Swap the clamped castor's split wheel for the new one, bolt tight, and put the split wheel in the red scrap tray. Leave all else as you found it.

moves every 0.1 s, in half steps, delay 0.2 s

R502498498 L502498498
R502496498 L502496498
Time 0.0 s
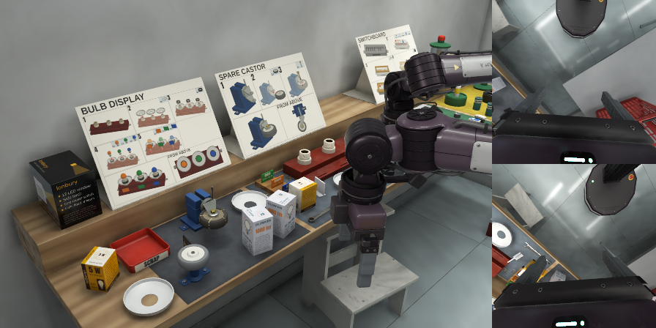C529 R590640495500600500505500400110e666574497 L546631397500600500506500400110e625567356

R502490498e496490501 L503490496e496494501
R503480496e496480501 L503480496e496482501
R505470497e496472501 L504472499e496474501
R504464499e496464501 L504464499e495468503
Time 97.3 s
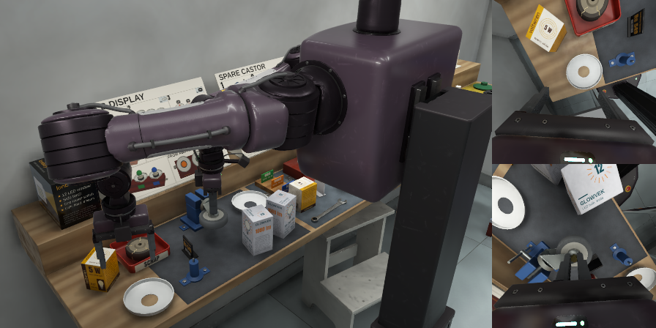C529 R477679508500600500477500403012e540585538 L434669444500600500596500527096e448566379

hold
R504498501498492500500
R504500501500450500500
R504500501500408502500
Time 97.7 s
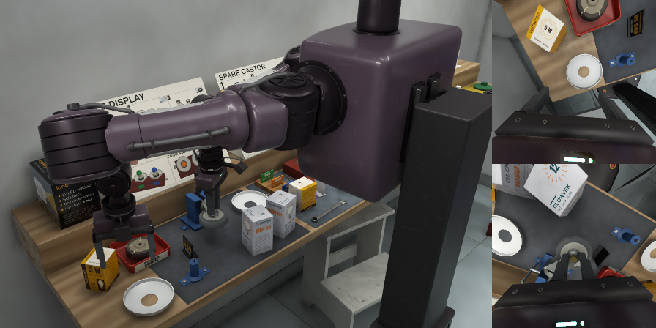C529 R478679507500600500468500405021e540586538 L434669444500600500596500527096e448566379

R502498500500390500500e485468493
R502498500500386500500
R502496498500384500500
R504498499500386500500
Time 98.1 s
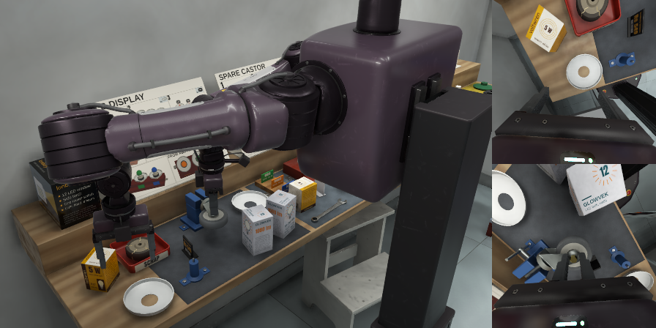C529 R478679508500600500544500410021e538580538 L434669444500600500596500527096e448566379

R504498501500386502500e484466489
R504498501500386502500
R504498501500386500500
R504498501500386500500e483464481
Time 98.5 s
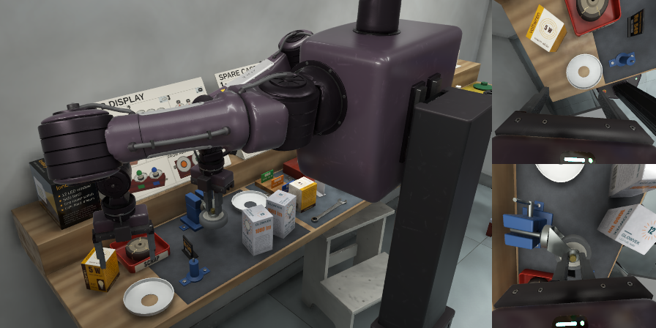C529 R478679508500600500597500476021e536572536 L434669444500600500596500527096e448566379

R502498500500386500500
R504498501500386502500e492480486
R504498499500386502500e497494495
R504498503500386500500e496502497
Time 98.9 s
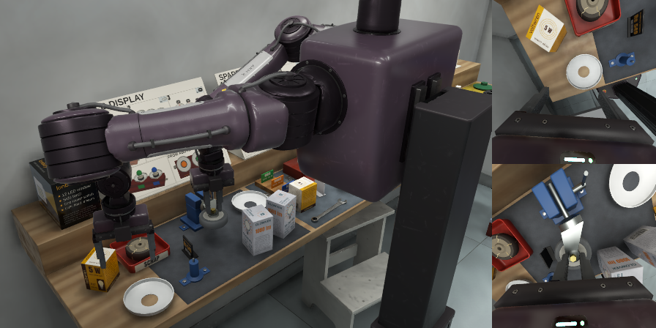C529 R478679507500600500580500559021e533565533 L434669444500600500596500527096e448566379

R504498501500384500500e497506495 Le499506504
R502498500500386500500e495500495
R504500501500386500500e495498493 Le494496509
R504500499500386502500e498500498
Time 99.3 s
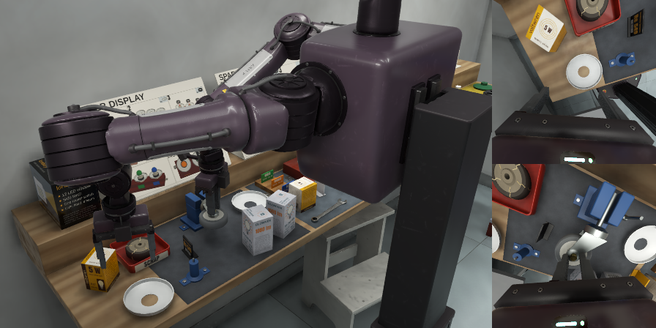C529 R478678508500600500517500599021e533565533 L434669444500600500596500527096e448567379

R502498498500386502500e498502498
R504498501500384500500e498506498 Le495502503
R502496500500386500500e496504497
R504500501500386500500e496502497
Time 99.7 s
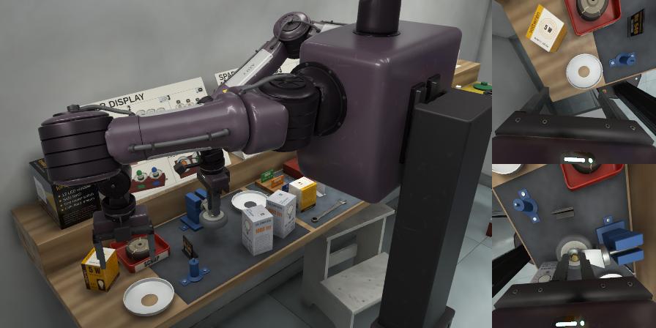C529 R478679508500600500436500576021e533565533 L434669444500600500596500527096e448566379

R504500499500386500500e496504497
R502498498500394500479
R502498500500434500500
R504498501500476500500
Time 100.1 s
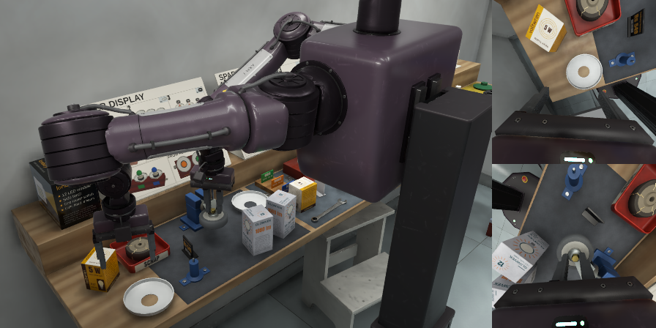C529 R478679508500600500400500492021e533564532 L434669444500600500596500527096e448566379

hold
hold
hold
hold
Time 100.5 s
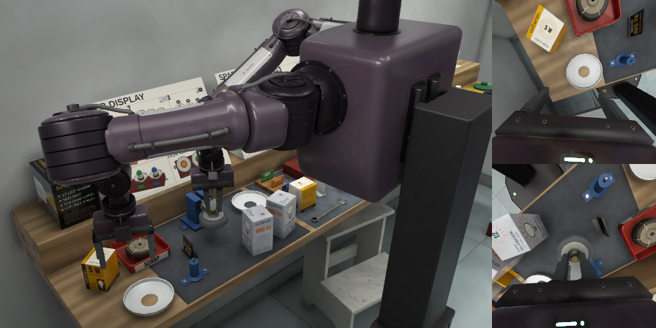C529 R477678508500600500402500481012e532563532 L434669444500600500596500527096e448566379

hold
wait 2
R506500501500548500500
R506500501500598500500
R506500501500614500500
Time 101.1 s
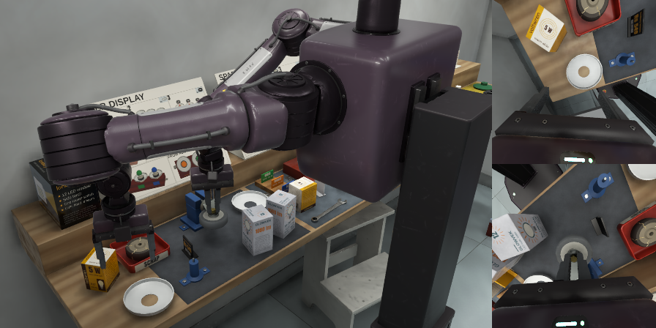C529 R477678508500600500401500485012e533564533 L434669444500600500596500527096e448566379

R506500501500616500500
R508500501500618500500
R508500499498616500500
R508500499498616500500
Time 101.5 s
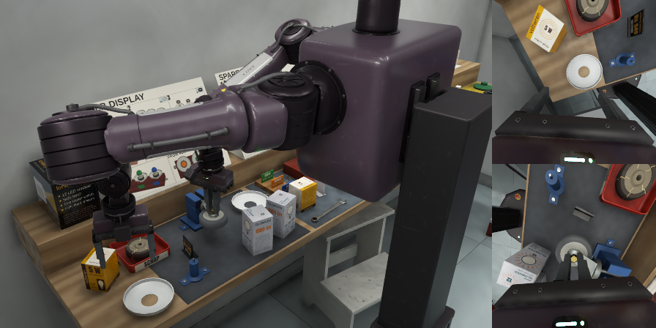C529 R477679508500600500432500573012e536572536 L434669444500600500596500527096e448566379

R508500499500616498500
R508500499498616498500
R508500499498616500500
R508500499500616500500
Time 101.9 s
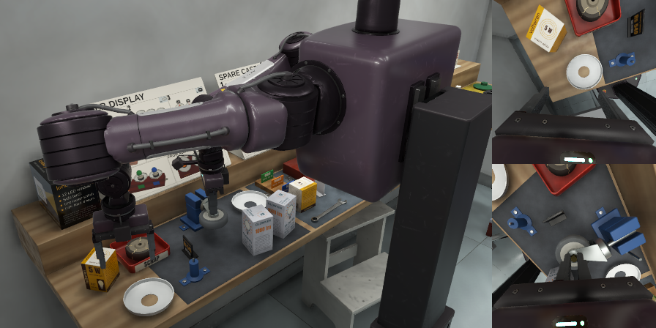C529 R477679508500600500501500600012e539580538 L434669444500600500596500527096e448566379

R508500499498616498500
R508500499498616498500e499514494
R507500497498616500500e497502495
R507500497500616500500e495504493
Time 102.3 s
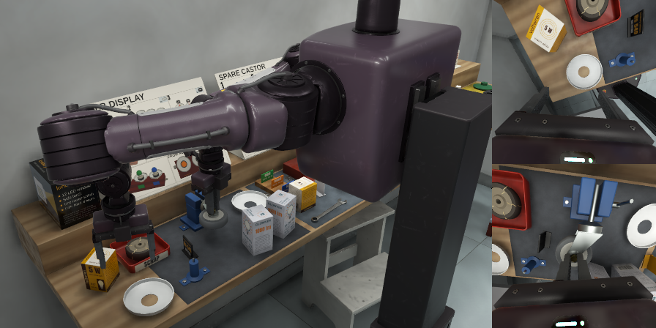C529 R477679508500600500577500564012e540585538 L434669444500600500596500527096e448566379

R507500497500616498500e497500493
R507500497498616500500e497502495
R507500497498616500500e495500495
R507500497498616500500e497504495
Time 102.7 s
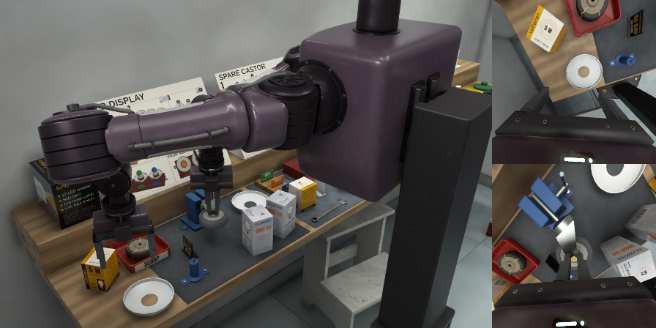C529 R477679508500600500596501471012e540585538 L434669444500600500596500527096e448566379

R506500499498616500500e497504495
R504500499498616500500e497504495
R504500499498616500500e497504495
R504500499498616500500e495500495
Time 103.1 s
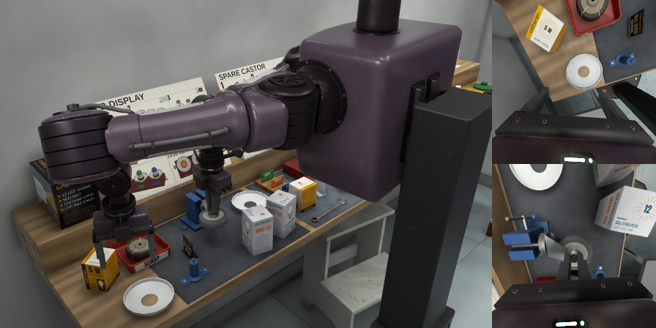C529 R477679508500600500539500408012e540586538 L434669444500600500596500527096e448566379

R504498499498606500510
R504498499498566500509
hold
R504498499500504500500
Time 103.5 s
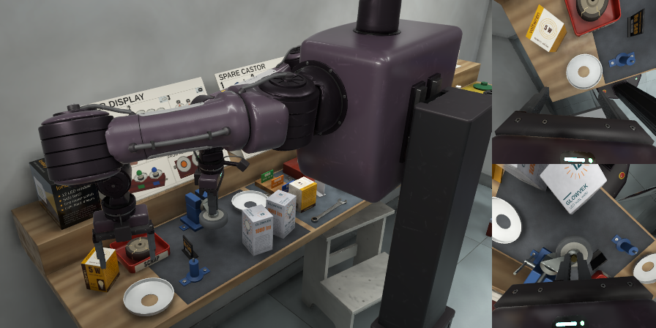C529 R477679508500600500469500405012e541587538 L434669444500600500596500527096e448566379

hold
hold
R504500501500490500500
R504500501500450500500e492482497
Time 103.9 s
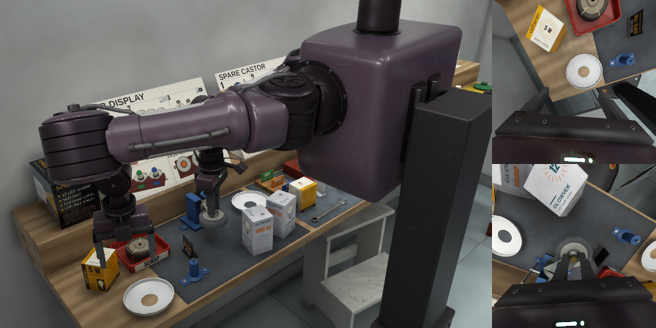C529 R478679507500600500467500406021e541587538 L434669444500600500596500527096e448566379

R502498500500408500500
R502496500500390502500
R504498499500386502500
R504498501500386500500e487466494
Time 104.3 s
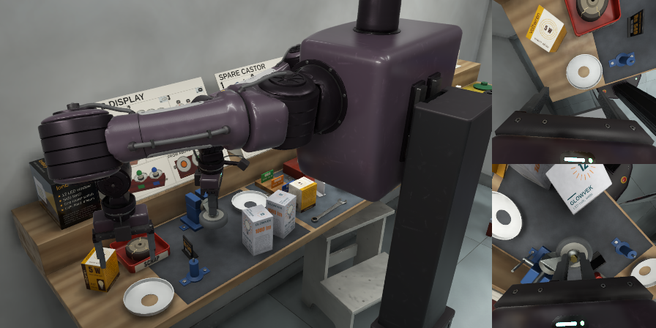C529 R477679508500600500514500401021e539583538 L434669444500600500596500527096e448566379

R504498501500386500500
R502498500500386500500
R502498500500386500500e482468485
R504498501500386500500
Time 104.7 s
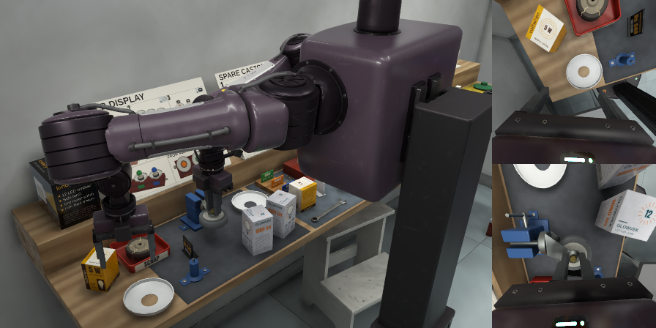C529 R478679508500600500584500446021e537576537 L434669444500600500596500527096e448566379

R504498499500386500500
R504498499500386502500e485464483
R504498501500386502500
R504498501500386500500e490484486
